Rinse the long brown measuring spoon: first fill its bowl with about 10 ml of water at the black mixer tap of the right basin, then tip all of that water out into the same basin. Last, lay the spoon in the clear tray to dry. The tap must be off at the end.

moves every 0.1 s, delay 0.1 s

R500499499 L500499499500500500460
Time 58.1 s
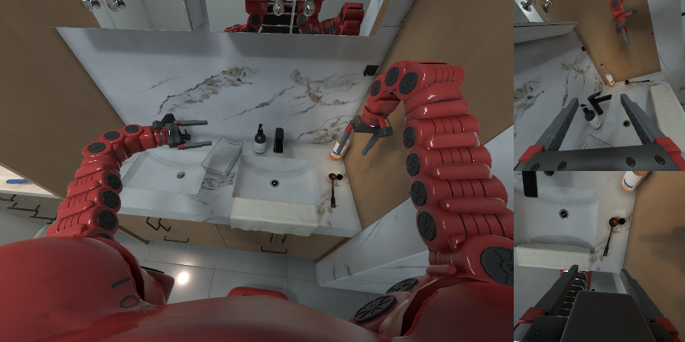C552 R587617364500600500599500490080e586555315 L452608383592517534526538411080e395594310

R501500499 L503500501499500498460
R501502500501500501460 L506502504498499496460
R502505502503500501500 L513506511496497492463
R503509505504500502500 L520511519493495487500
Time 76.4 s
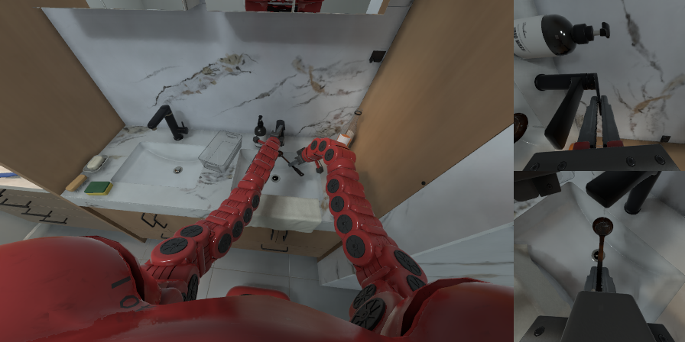C552 R543671395467586538582506557009e565610319 L530640432533515593502401515007e488629321

hold
hold
hold
hold
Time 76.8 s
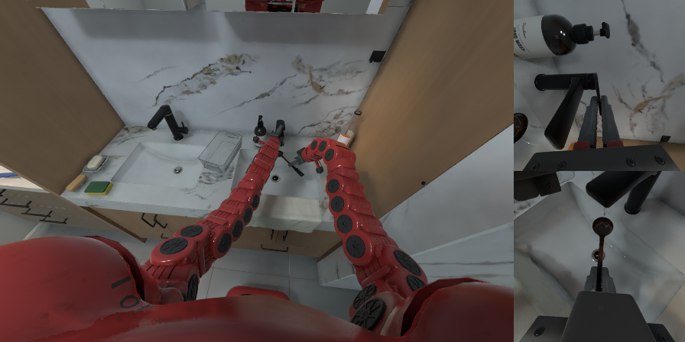C552 R543671395467586538582506557009e565610319 L530640431533515593502401515007e488629321

hold
L499499498
L498502497
hold
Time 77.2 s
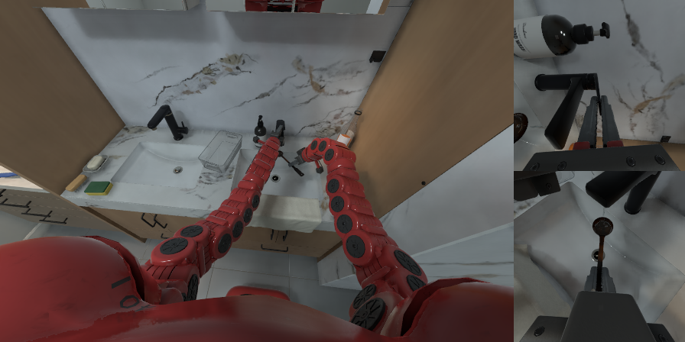C552 R543671395467587538582506557009e565610319 L529640431532515593502401515007e488629321

hold
hold
hold
hold
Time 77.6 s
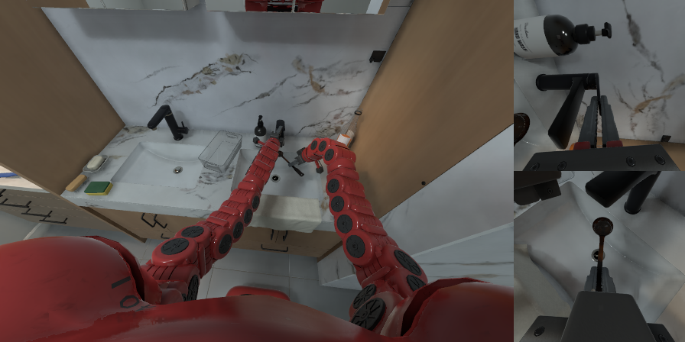C552 R543671395467587538582506557009e565610319 L529640431532514593502401515006e488630320

L499499498501500499519
hold
hold
hold
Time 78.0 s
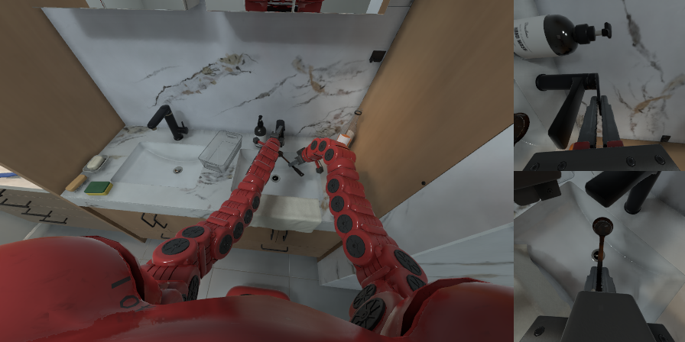C552 R543671395467587538582506557009e565610319 L529640431532514594501401514014e488631320

hold
hold
hold
hold
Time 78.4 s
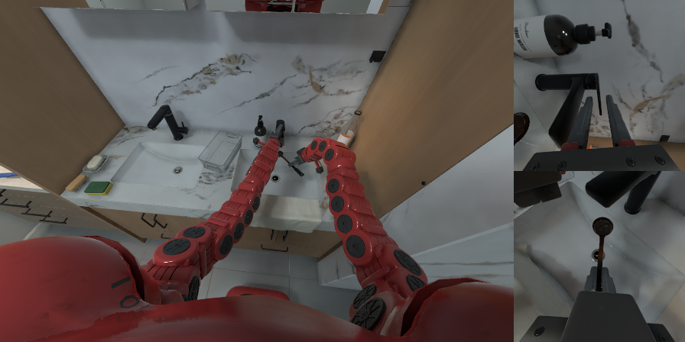C552 R543671395467587538582506557009e565610319 L529640431532513594501401514025e488631320

hold
hold
L498497497
L497497497
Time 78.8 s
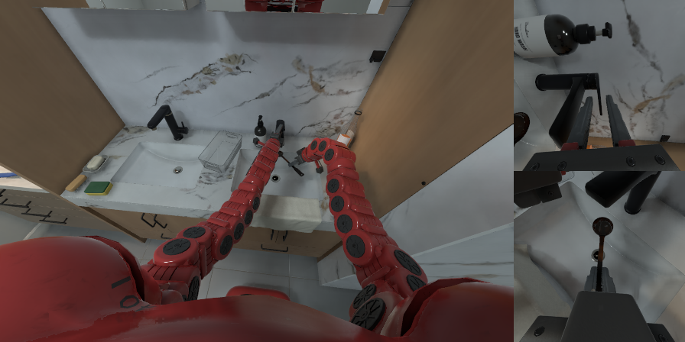C552 R542671395467587538582506557009e565610319 L529641431532513594501401514025e488631320

hold
hold
L499498498
hold
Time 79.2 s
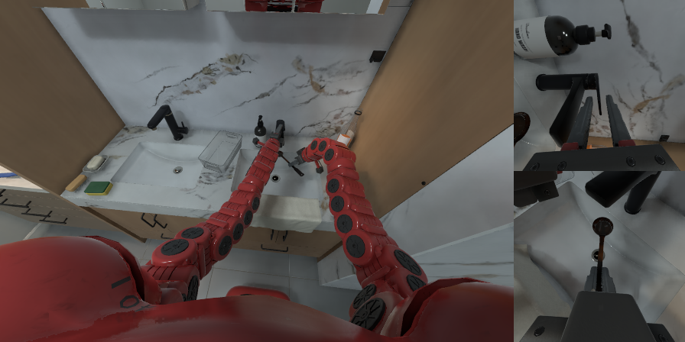C552 R543671395467587538582506557009e565610319 L529640431532513594501401514025e488631320

hold
R498499498500501501500 L498499495
R497499497499502503500 L496498491
R495500495497505507500 L493498482500500501500
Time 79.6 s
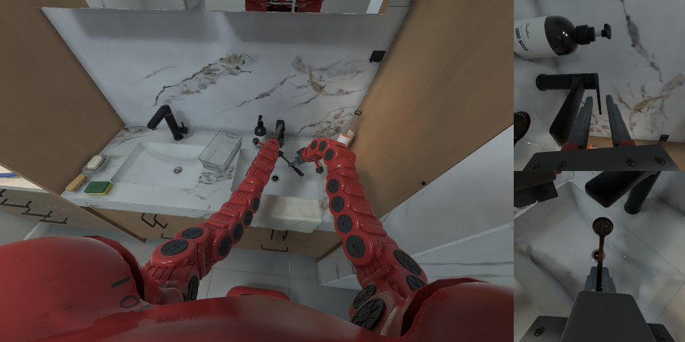C552 R542671395467586538582506557009e564610319 L529640430532513594501401514025e488631319

R493501493494507512500 L491495475501500501500
R490502491492510517500 L488493472504500503500
R489502490490512521500 L486492474508499506500
R487501490489513523500 L484490481514499511500
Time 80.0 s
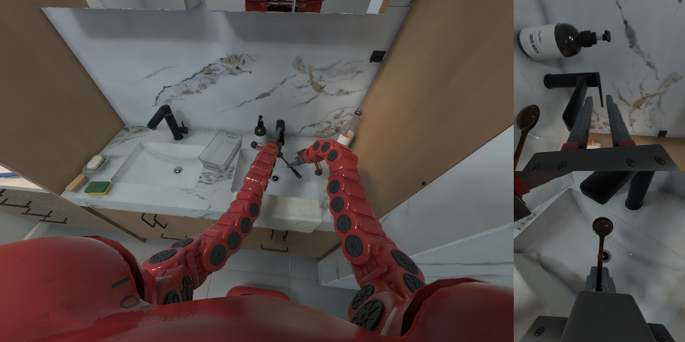C552 R540672393459584535585520549009e566612319 L526640423532513594503401513025e488632312

R486500489489514525500 L484492488520499516500
R486499490489513525500 L483495493524501520500
R487498490489514526500 L483496496526503522500
R486497491490513526500 L483498496526506524500
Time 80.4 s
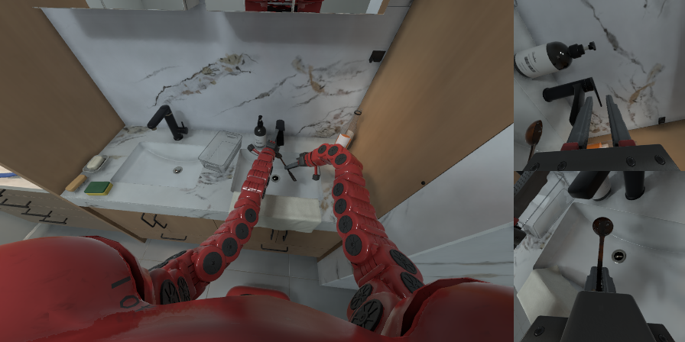C552 R536672391443575533582548533009e571616318 L521638420530500595520402494025e487634306

R487496491490513526500 L485500494525510524500
R487495491490512527500 L486501493524514525500
R488494491490512527500 L486502491521517525500e441502524
R489493492490512527500 L486502490519519526500e436493528
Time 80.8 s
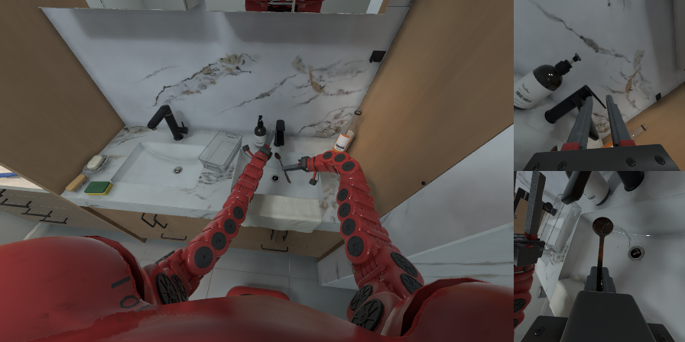C552 R532672388428560534568572515009e576621316 L517638419540484590542416466025e476639309

R489492492490512527500 L486504488517521527500
R490490493490512527500 L486505486515522528500
R491490493490512528500 L485506485513523528500
R492490493490511528500 L485507483511524529500
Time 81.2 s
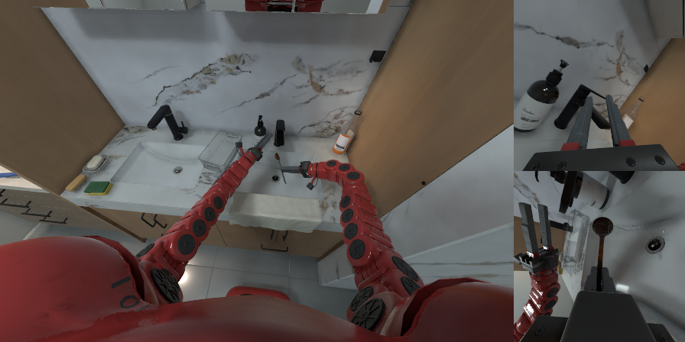C552 R529669386418542539545589498009e580627312 L514639416562484577554438443025e457636317

R492490493491510527500 L485507482509524529500
R493490494492509524500 L484507481508524530500
R495490495493508520500 L484508479506524530500
R497492496495506515500 L484507478505524530500
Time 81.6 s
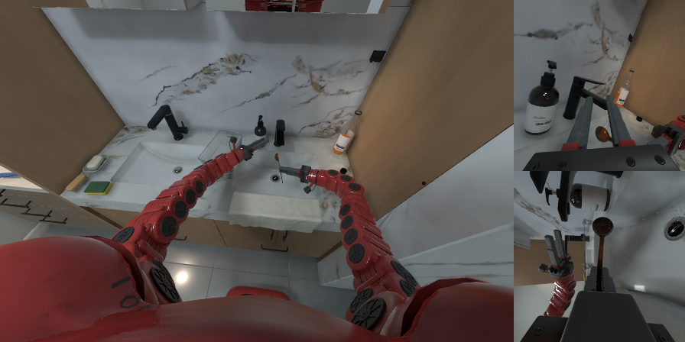C552 R527667385414522545517597485009e581634307 L509642411581499559554462425025e441622326

R498494496496504511500 L484506476505524531500
L484506475504524531500
L484505474504524531500
L484506473503523531500
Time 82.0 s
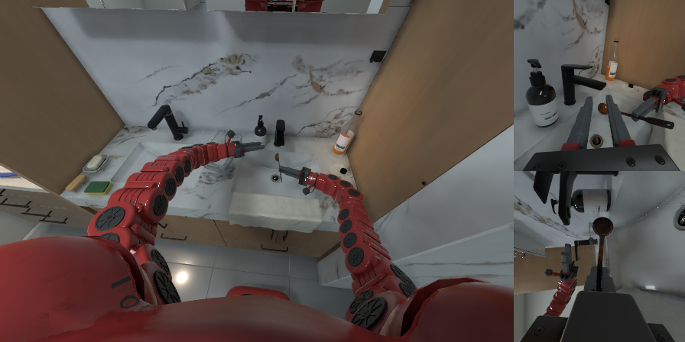C552 R526666384414514548504598480009e580638305 L504645403589525538543483411025e433603335

L484505472502523531511
L484506471501523531500
L484506470501523531500e518459512
L483506470501523532500e518465504
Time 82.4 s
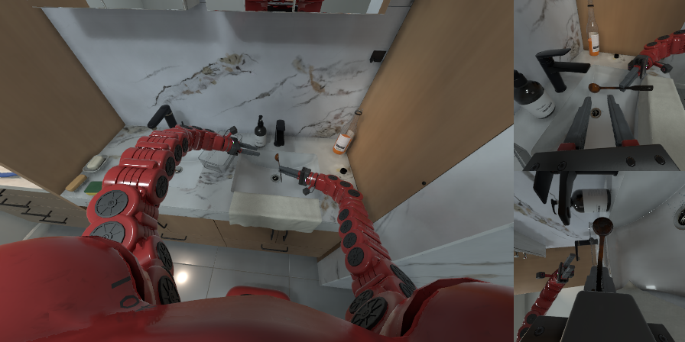C552 R526666384414513548504598480009e580638304 L499648395583552518524496403035e435585341

L483507469501523531500e519475501
L483506472500521529500e518484499
L484504475500518526500e517489497
L487502481500513520500e513495497
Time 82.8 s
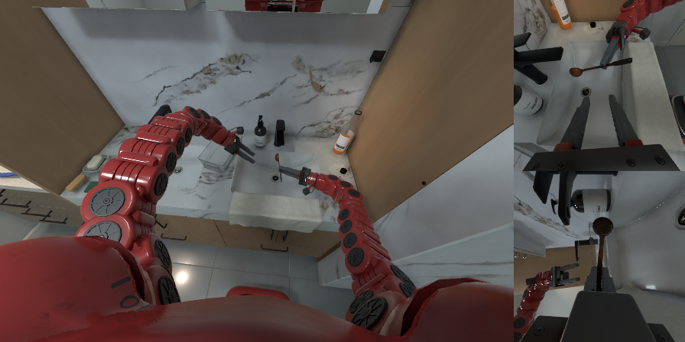C552 R526666384414513548504598480009e580638304 L494651386564577501501501400036e441575342

L491501486500510514500e510500499
L495500492500506508500
L497499496
hold
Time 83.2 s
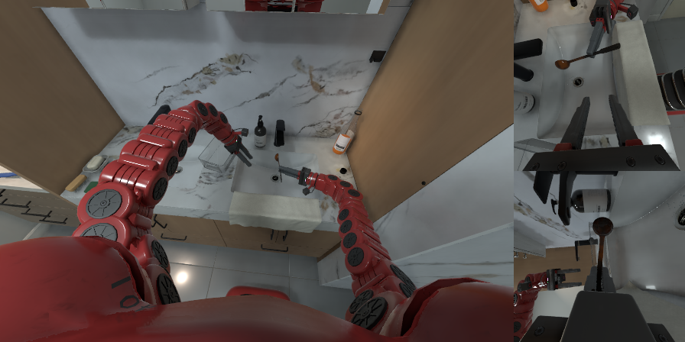C552 R526666384414513548504598480009e580638305 L491652383551586495490500401036e445573341

hold
hold
hold
hold
